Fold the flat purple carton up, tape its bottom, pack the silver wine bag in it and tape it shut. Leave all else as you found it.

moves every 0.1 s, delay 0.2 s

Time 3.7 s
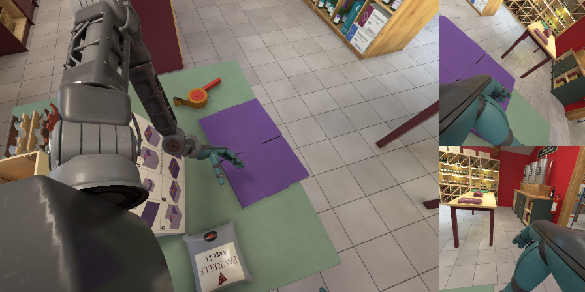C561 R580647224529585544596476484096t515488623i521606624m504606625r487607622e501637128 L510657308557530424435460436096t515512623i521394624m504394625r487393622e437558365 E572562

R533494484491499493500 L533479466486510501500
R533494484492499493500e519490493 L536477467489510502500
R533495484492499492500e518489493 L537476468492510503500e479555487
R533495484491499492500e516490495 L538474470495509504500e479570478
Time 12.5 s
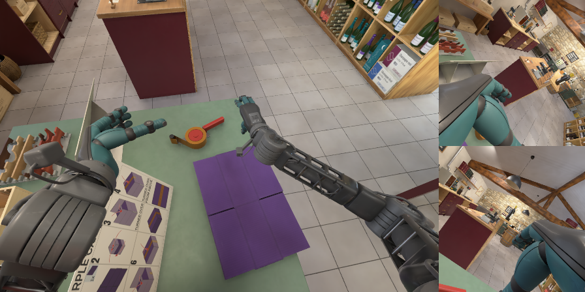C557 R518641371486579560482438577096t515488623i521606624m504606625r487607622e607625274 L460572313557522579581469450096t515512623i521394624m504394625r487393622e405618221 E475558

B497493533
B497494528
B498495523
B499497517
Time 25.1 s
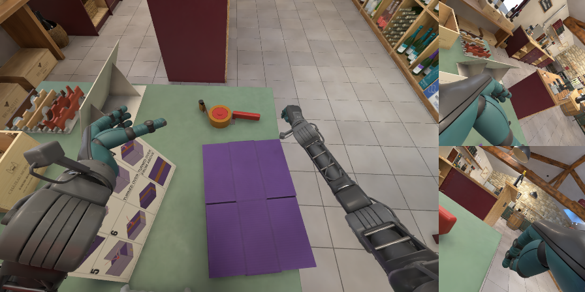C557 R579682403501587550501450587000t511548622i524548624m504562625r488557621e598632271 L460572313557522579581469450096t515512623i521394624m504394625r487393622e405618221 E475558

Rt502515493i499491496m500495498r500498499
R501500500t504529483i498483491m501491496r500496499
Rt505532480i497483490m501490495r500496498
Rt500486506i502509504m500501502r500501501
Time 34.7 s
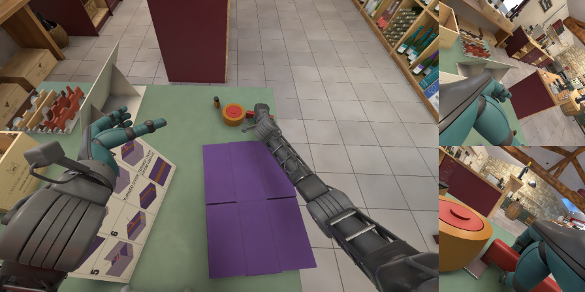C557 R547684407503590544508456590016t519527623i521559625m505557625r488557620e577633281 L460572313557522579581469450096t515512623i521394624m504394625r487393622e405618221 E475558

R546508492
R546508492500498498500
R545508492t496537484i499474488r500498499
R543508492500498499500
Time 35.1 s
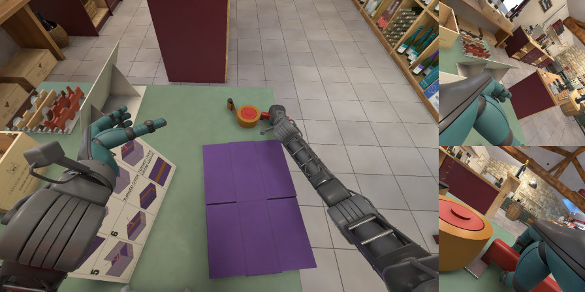C557 R565684405502590544506456590016t519527623i520560625m505557625r488557621e590632277 L460572313557522579581470450096t515512623i521394624m504394625r487393622e405618221 E475558

R536509493
R529508494
R519502497501499499500t500533485i497478490r500497499
R512498499t502523490i498482492m500492497
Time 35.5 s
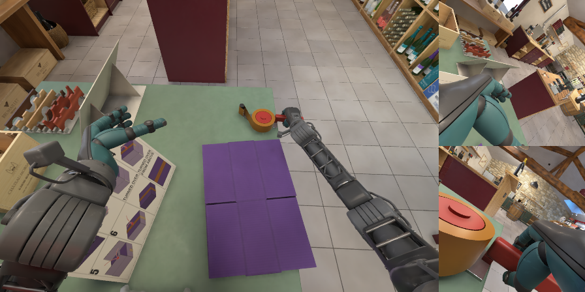C557 R580686402502590543505457590000t512541619i521549622m505551622r488556620e599629275 L460572313557522579581469450096t515512623i521394624m504394625r487393622e405618221 E475558

Rt504520491
R502499500t505521491m500492497r500499500
Rt506524489i498480490m500491496
hold
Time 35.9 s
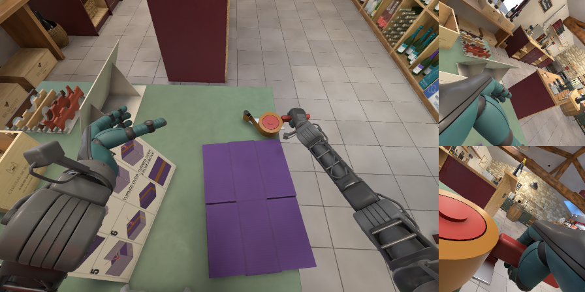C557 R583686402502590544504456590000t510541619i520549623m504549622r488554619e602629274 L460572313557522579581469450096t515512623i521394624m504394625r487393622e405618221 E475558

hold
hold
R498500503
R496499507t507526488i498479489m502493497r500499500
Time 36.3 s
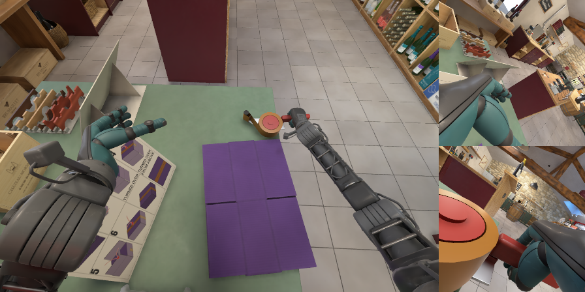C557 R583686402502590544504456590000t510540620i521549623m503547622r488553619e602629274 L460572313557522579581469450096t515512623i521394624m504394625r487393622e405618221 E475558

R494498509
R495498508r501498499
R497499505
hold
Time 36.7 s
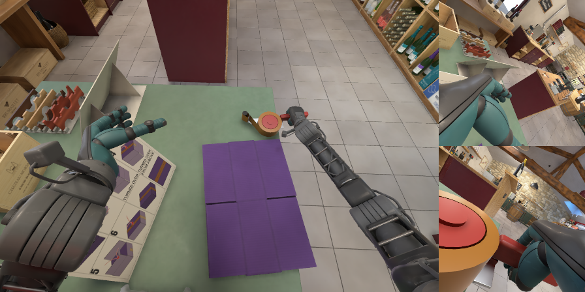C557 R581686405502590544503456590000t510540620i521548623m502547623r487553620e600628277 L460572313557522579581469450096t515512623i521394624m504394625r487393622e405618221 E475558

Rt509527488
hold
Rt507521492i499484492m502495497 L500500500
R500499501500500500500t502507498i500494498m501498499r500499500
Rt500499500i500501500m500501500r500501500
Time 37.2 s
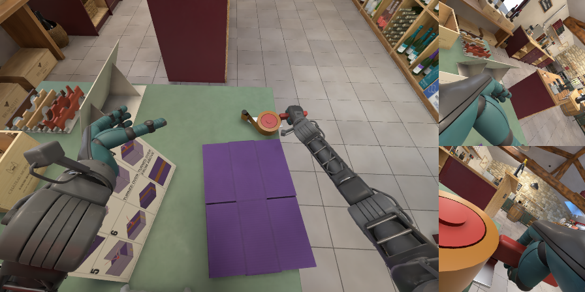C557 R581686405502590544503456590000t510540620i521548623m503547623r488553619e599628278 L460572313557522579581469450096t515512623i521394624m504394625r487393622e405618221 E475558

Rt500497500i500503500m499503500r500503500
Rt500496500i500504500m499505500r500505500
Rt502480502i501523501m497523501r500516501
Rt505467502i500533500m499527502r499521502
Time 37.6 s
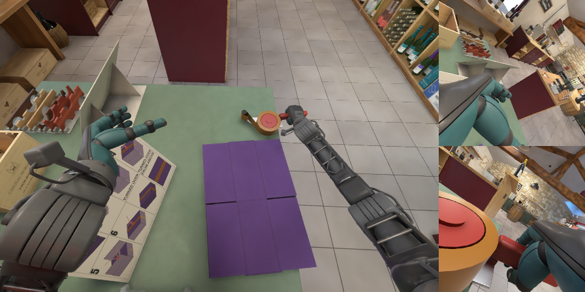C557 R581686406502590544503456590000t510536621i521551624m503549623r488555620e599628278 L460572313557522579581469450096t515512623i521394624m504394625r487393622e405618221 E475558

Rt506465501i500526500m501526502r499522501
Rt504483501i499513500r500513501
Rt501503501i500502501m502508500r501507500
Rt500511501
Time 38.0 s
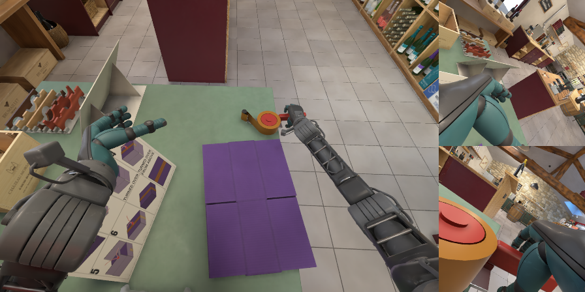C557 R581685406502590544503456590061t515503623i521581624m502577625r487578621e599628278 L460572313557522579581469450096t515512623i521394624m504394625r487393622e405618221 E475558

Rm501502500
Rt500504500
hold
hold
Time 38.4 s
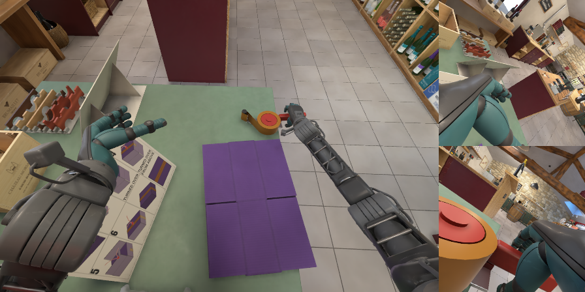C557 R581686406502590544503456590055t515511624i521582625m504582625r488582621e599628278 L460572313557522579581469450096t515512623i521394624m504394625r487393622e405618221 E475558

hold
R500490497t500488500i500512500m500512500r500512500e510496498
R500478495t500477499i500521500m500524500r500523500
R500465492t500478498i500520499m500523500r500520500
R499458490
R498461490i500504499r500505500
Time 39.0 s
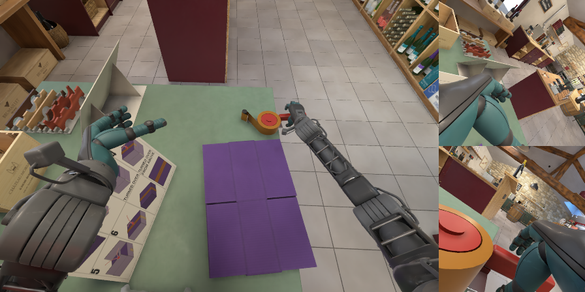C557 R581679404502590544504456590087t515496625i521598626m504598626r488598622e605626276 L460572313557522579581469450096t515512623i521394624m504394625r487393622e405618221 E475558

R498472493499499500500
R499486497i500505498
hold
R500500500
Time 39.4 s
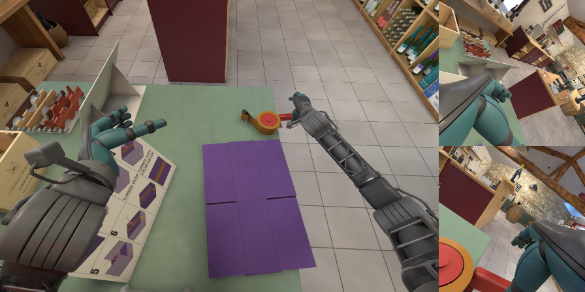C557 R581665401502590544503456590096t515488623i521603625m504606625r488607622e612622274 L460572313557522579581469450096t515512623i521394624m504394625r487393622e405618221 E475558

hold
hold
hold
hold
hold
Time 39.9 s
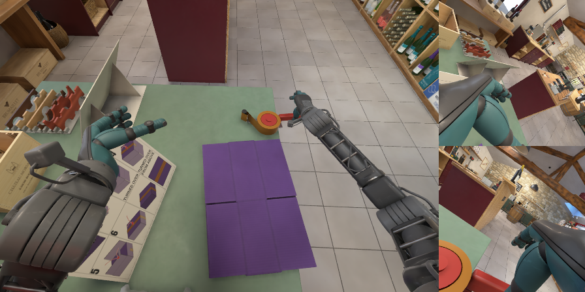C557 R581664401502590544503456590096t515488623i521602626m504606625r488607622e612622274 L460572313557522579581469450096t515512623i521394624m504394625r487393622e405618221 E475558

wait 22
Re494508497
R500499500e484517494
R500500500e478521492
Re475521492
R501500501e472520493
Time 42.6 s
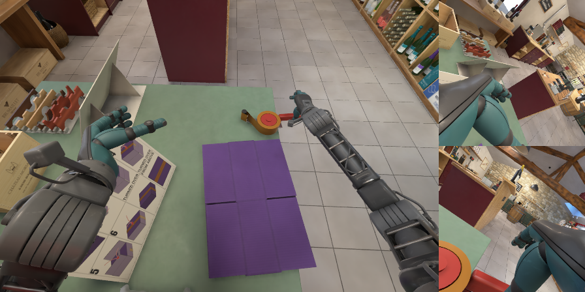C557 R581664401502590544503456590096t515488623i521602626m504606625r488607622e607627272 L460572313557522579581469450096t515512623i521394624m504394625r487393622e405618221 E475558

R501499500e470519494
R501500500e469517495
R501500500501501500500e469514496
Re478509498
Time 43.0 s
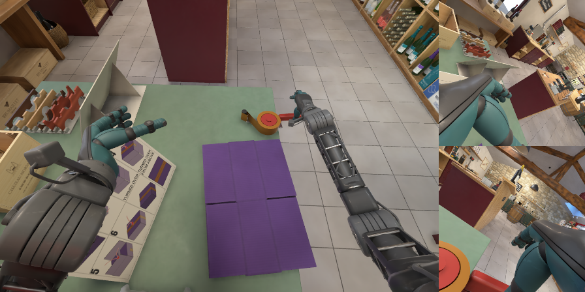C557 R581664401502590543503457590096t515488623i521602625m504606625r488607622e595635269 L460572313557522579581469450096t515512623i521394624m504394625r487393622e405618221 E475558

hold
hold
hold
hold
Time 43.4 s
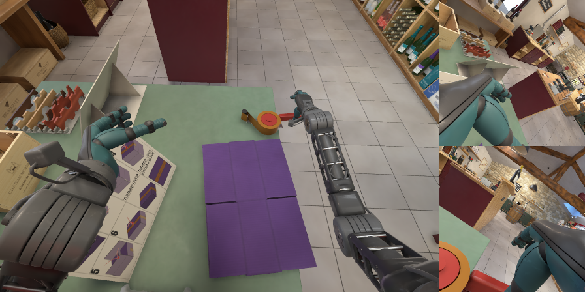C557 R581664401502590544504456590096t515488623i521602625m504606625r488607622e589637269 L460572313557522579581469450096t515512623i521394624m504394625r487393622e405618221 E475558

hold
R496500496499498498500
R492499491497495496500
R485498484495492494500
R479496479494489492500
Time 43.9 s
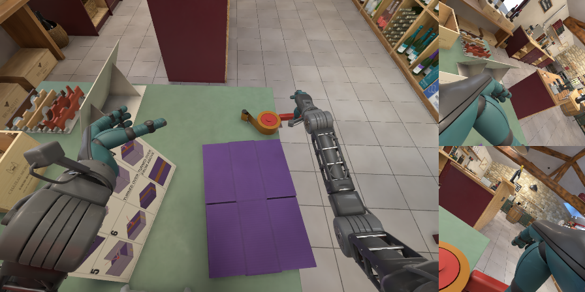C557 R580664400503590543501457590096t515488623i521602625m504606625r488607622e591637268 L460572313557522579581469450096t515512623i521394624m504394625r487393622e405618221 E475558

R475496475493487491500
R474495473493486490500
R473495472492486489500
R473496472492486489500
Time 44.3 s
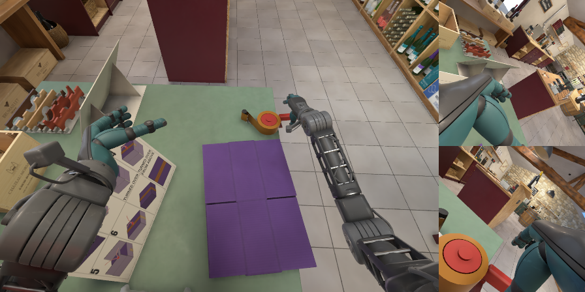C557 R571662390508593536481466592096t515488623i521602625m504607625r488607622e597636265 L460572313557522579581469450096t515512623i521394624m504394625r487393622e405618221 E475558

R474495473492486490500
R474496473492486490500
R474495473492486490500
R474495472492487490500
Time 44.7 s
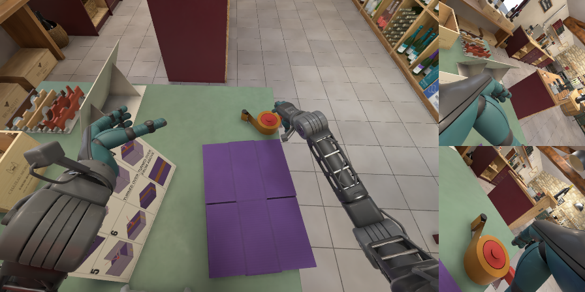C557 R560660378516595528458481589096t515488623i521602625m504607625r488607622e602634264 L460572313557522579581469450096t515512623i521394624m504394625r487393622e405618221 E475558

R474495472492487490500
R474496473491486489500
R474496473491486490500
R474496473492487490500e493498510
